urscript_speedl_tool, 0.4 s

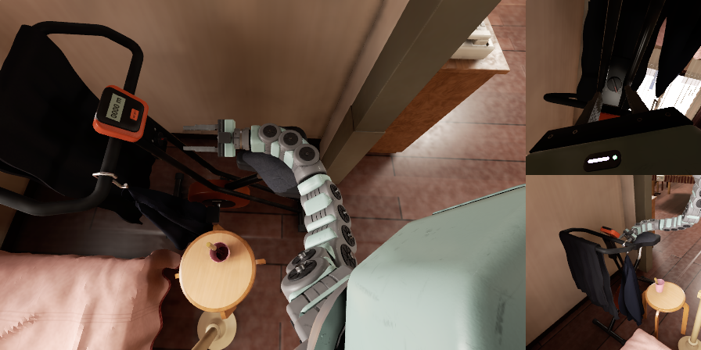R -230 644 372, -100 0 1, -1 44 -90, 50. Base. Camera 1509, 0 93 36, 100 0 0

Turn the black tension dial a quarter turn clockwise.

halt
